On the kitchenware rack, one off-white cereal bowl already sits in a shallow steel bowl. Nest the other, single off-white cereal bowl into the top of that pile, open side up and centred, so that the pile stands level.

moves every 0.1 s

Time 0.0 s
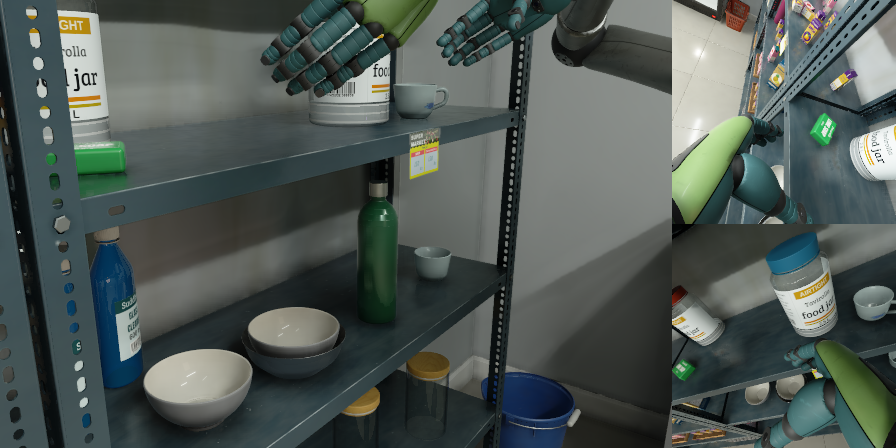C516 R547494457438555444444519580096t515488623i521606624m504606625r487607622l472604602e613494539 L494496398435548559544460580096t515512623i521394624m504394625r487393622l472396602e551474309

Lr500501500
L498503499499501501500t500494501i500506501m500506500r500506500l500504502
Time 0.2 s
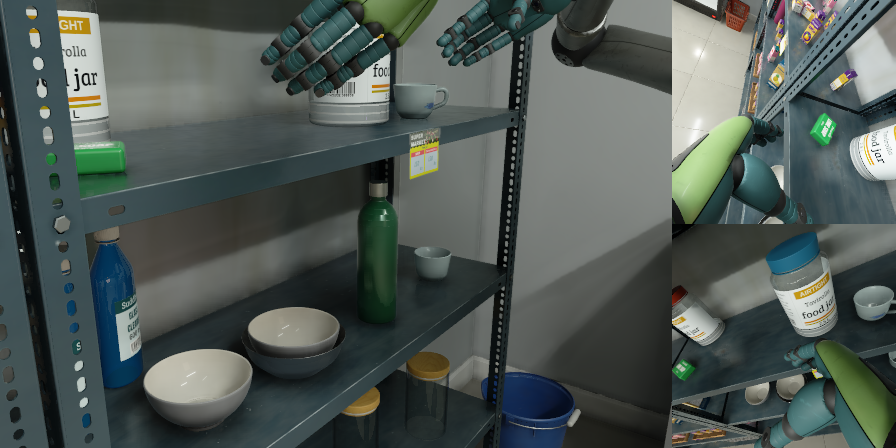C516 R547494457438555444444519580096t515488623i521606624m504606625r487607622l472604602e613494539 L494496398435548559544460580096t515512623i521395624m504394625r487394622l472396602e551474309

L496507497497504502500t500489501i500511501m500512500r500512500l500509504
L493513495494507504500t500489501i500512501m500512500r500512500
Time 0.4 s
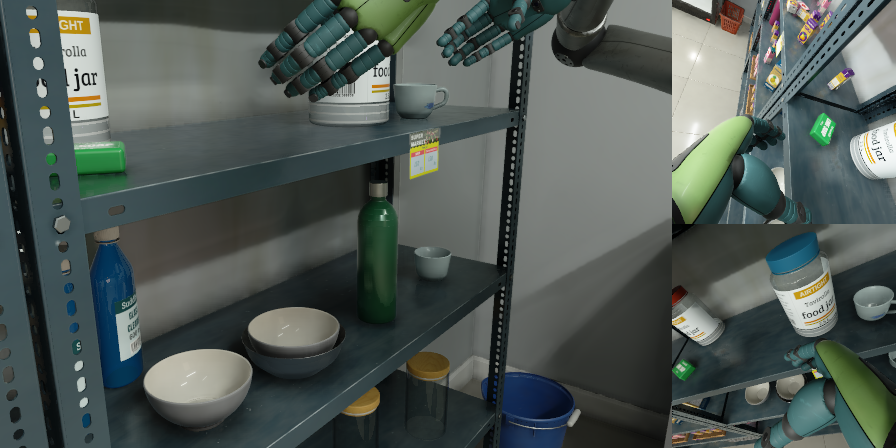C516 R547494457438555444444519580096t515488623i521606624m504606625r487607622l472604602e613494539 L493498397437548560548463580085t515504624i521404626m504403625r487402622l472402605e551476308

L490518493491509506500t500488500i500512500m500512500r500512500
L489522493489511507500t500488500i500511500m500512500r500512500l501505503
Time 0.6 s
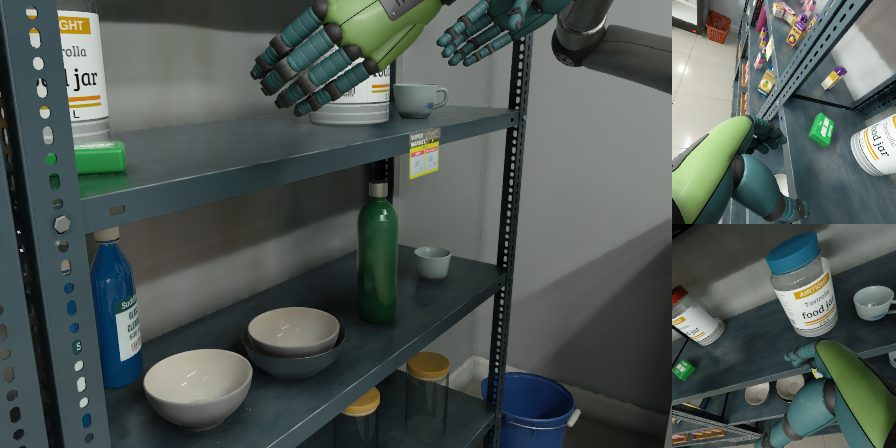C516 R547494457438555444444519580096t515488623i521606624m504606625r487607622l472604602e613494539 L490503395439550561556472578071t515497624i521411626m504410625r488410622l472405606e550482305

L490524492489511508500t500488500i500510500m500512500r500512500l501510503
L492525492489511508500t500488500i500511500m500512500r500511500l500512502
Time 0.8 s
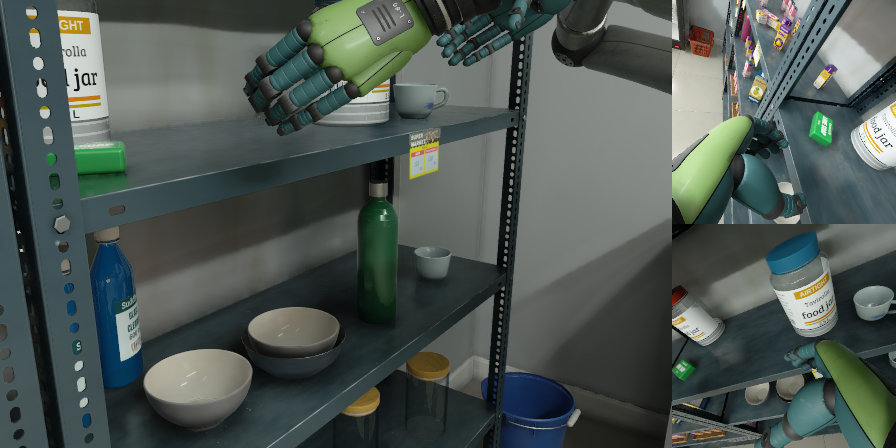C516 R547494457438555444444519580096t515488623i521606624m504606625r487607622l472604602e613494539 L488508394442552563564482575056t515489624i521417626m504418625r488418622l473412609e549492302

L493525493489511508500t500495500i500502500m500501500r500505500l500510501
L494525494488511509500t501485498i500507499m500503499r500504500l500507500
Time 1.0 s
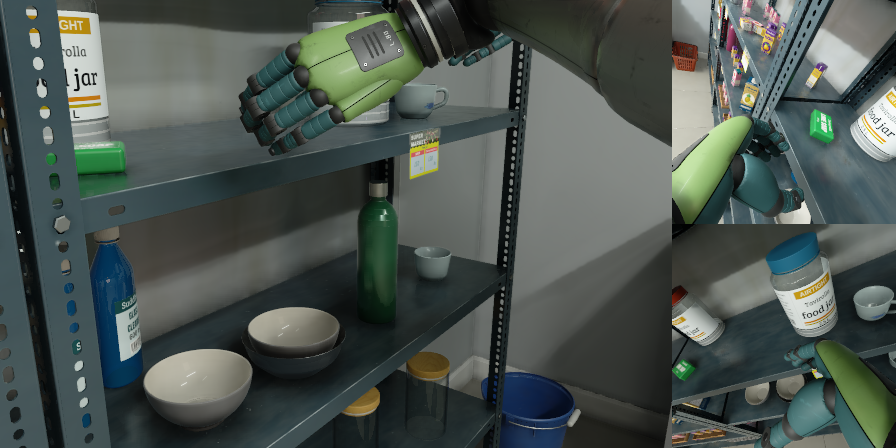C516 R547494457438555444444519580096t515488623i521606624m504606625r487607622l472604602e613494539 L487513393444554563571492570049t515485624i521420626m504420625r488421622l472418609e547507300

L495525495488511509500t500499500i500503500m500503500
L497525495488511508500t500496500i500505500m500504500
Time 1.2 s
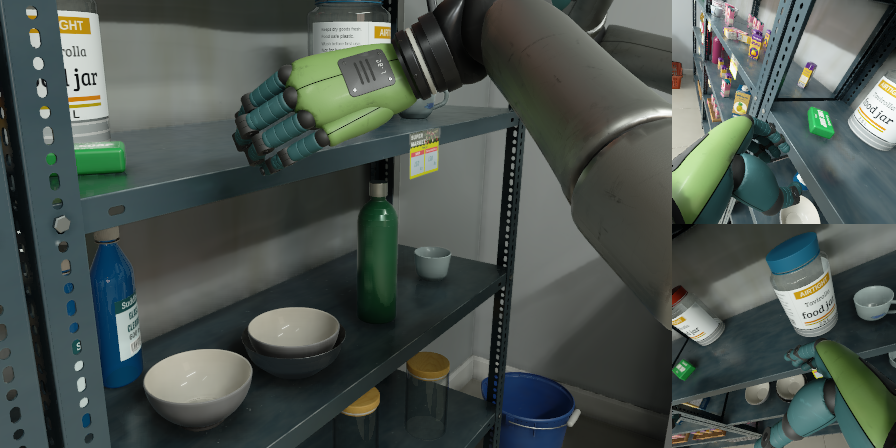C516 R547494457438555444444519580096t515488623i521606624m504606625r487607622l472604602e613494539 L486517392446555563576501565040t516479624i521424625m504422625r488423622l473421609e546527302

L498526494488511509500t501487498i500509499m500507500
L499526495489510509500t500502500i500499500m500501500
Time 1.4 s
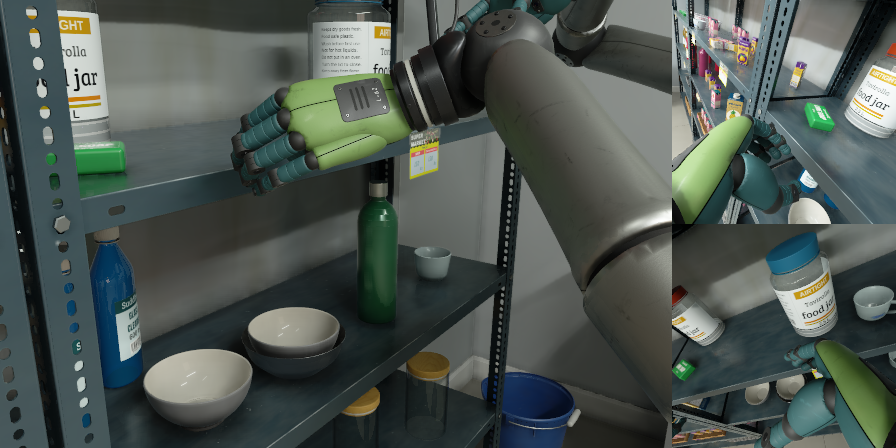C516 R547494457438555444444519580096t515488623i521606624m504606625r487607622l472604602e613494539 L486525391448557563582514555030t516473623i521429625m504426625r488423622l473421609e551542303

L499526496488510509500m500499500
L500525497488510509500
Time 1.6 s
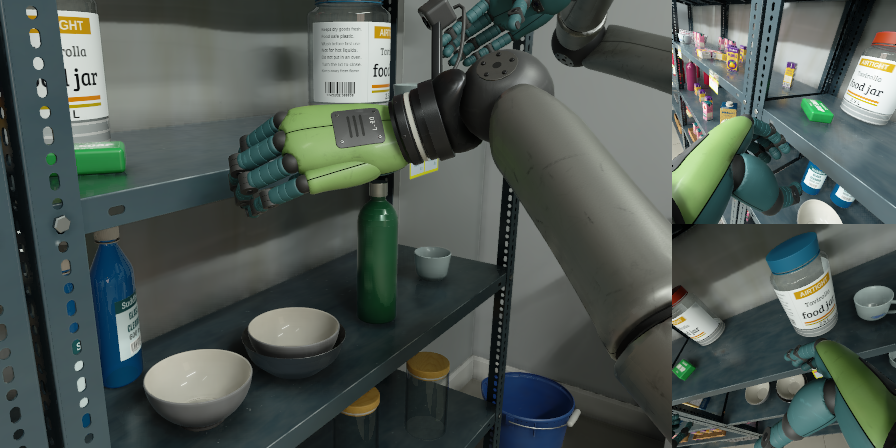C516 R547494457438555444444519580096t515488623i521606624m504606625r487607622l472604602e613494539 L486530390449560562585524547040t515480624i521425625m504424625r488423622l473421609e557550303

L501525497488511509500
L501525498488511510500
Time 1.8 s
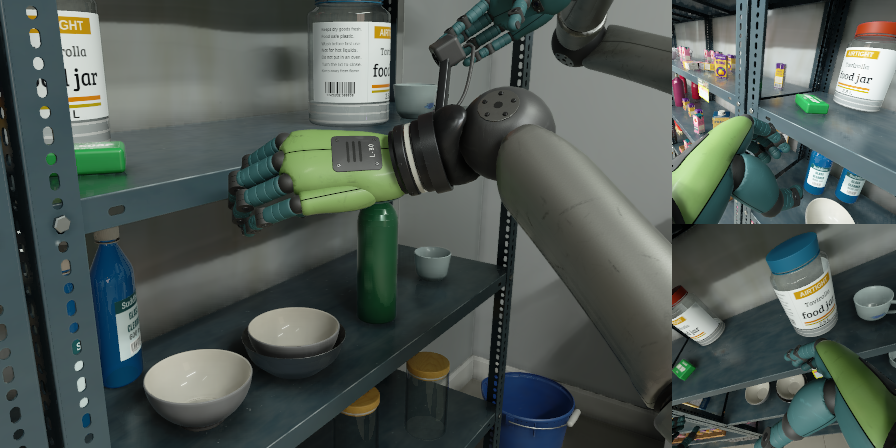C516 R547494457438555444444519580096t515488623i521606624m504606625r487607622l472604602e613494539 L486536389450561561586534537043t515482624i521424625m504424625r488423622l473421609e564555302

L502526499488511510500
L503525501489510509500
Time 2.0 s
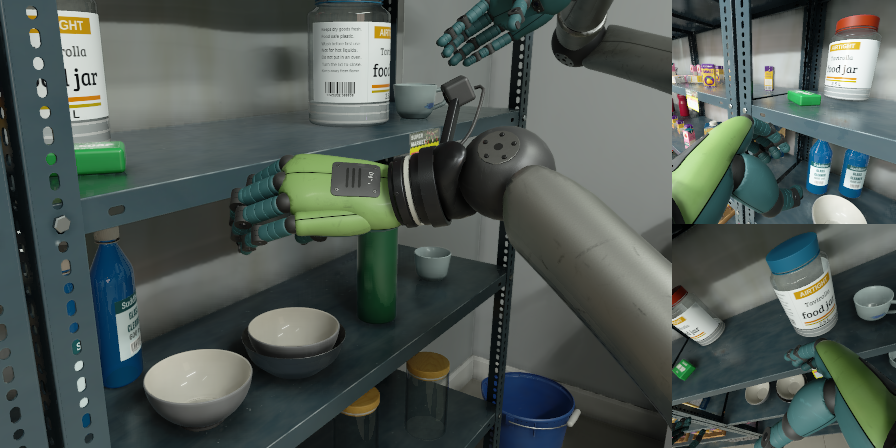C516 R547494457438555444444519580096t515488623i521606624m504606625r487607622l472604602e613494539 L486541389450563559586543527043t515482624i521424625m504424625r488423622l473421609e571559301

L503526501489510509500e527513500
L502526502488510510500e526518505
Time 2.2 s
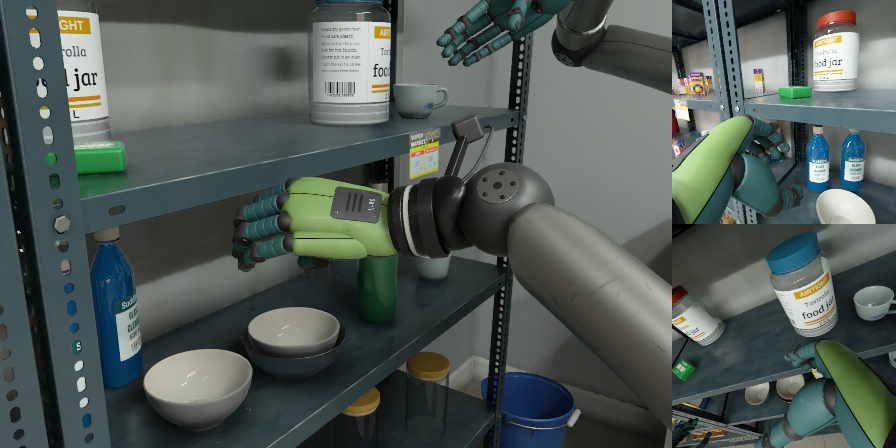C516 R547494457438555444444519580096t515488623i521606624m504606625r487607622l472604602e613494539 L487547390450564558584551516043t515482624i521424625m504424625r488423622l473421609e577561301

L502525503488510510500e523515505
L503525504489510509500e519510503
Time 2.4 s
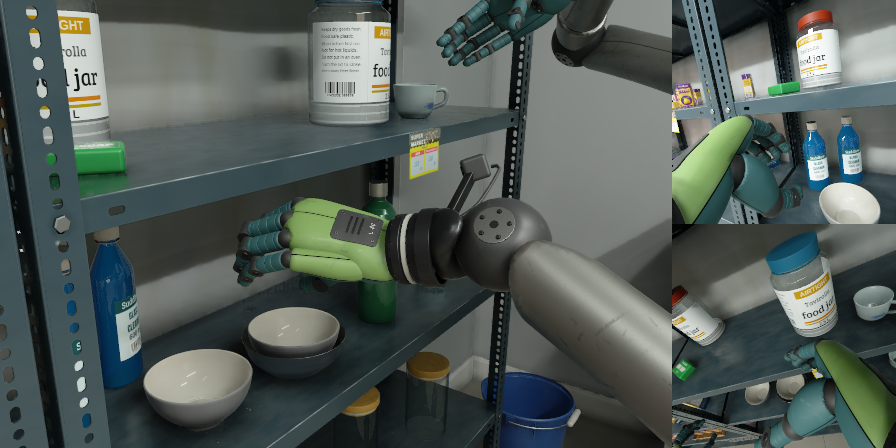C516 R547494457438555444444519580096t515488623i521606624m504606625r487607622l472604602e613494539 L487552391449566556581559505043t515482624i521424625m504424625r488423622l473421609e582565302

L503526505489510509500e517507502
L502526506488511510500e513506502
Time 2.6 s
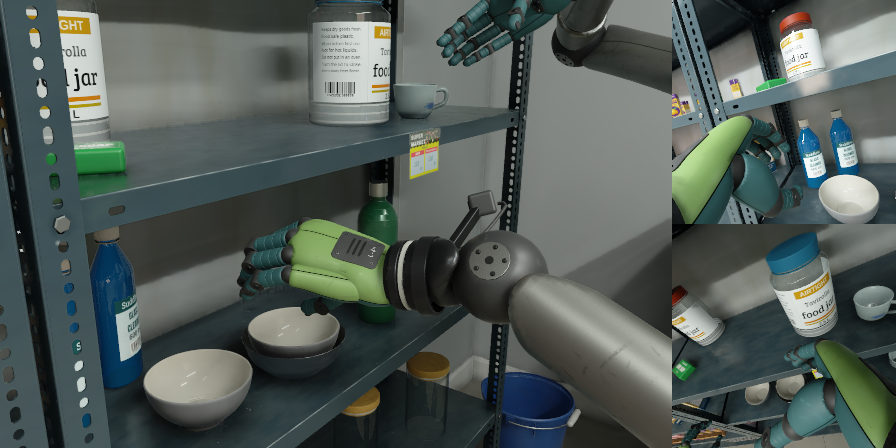C516 R547494457438555444444519580096t515488623i521606624m504606625r487607622l472604602e613494539 L488557391449566555578563497043t515482624i521424625m504424625r488423622l473421609e586566303

L502526507488511510500e509503501
L502526508488510509500e505502501
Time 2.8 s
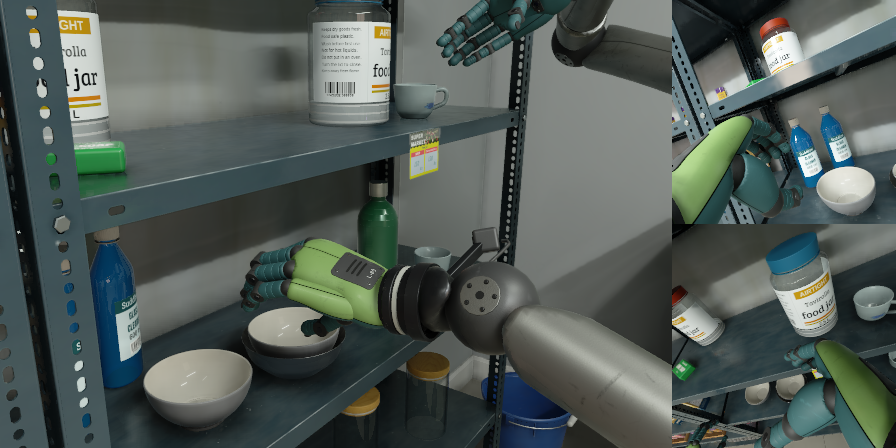C516 R547494457438555444444519580096t515488623i521606624m504606625r487607622l472604602e613494539 L488562393448567553572568484043t515482624i521424625m504424625r488423622l473421609e588567303

L501526509488510509500e502502501
L500524509489510509500e498501501
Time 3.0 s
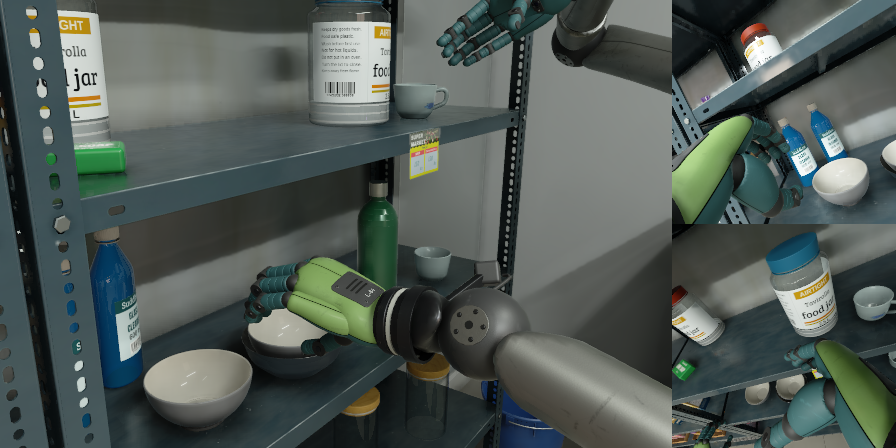C516 R547494457438555444444519580096t515488623i521606624m504606625r487607622l472604602e613494539 L489569395447568550563571470043t515482624i521424625m504424625r488423622l473421609e588568303

L499523509490509509500e495499500
L499518508491507508500e494498499
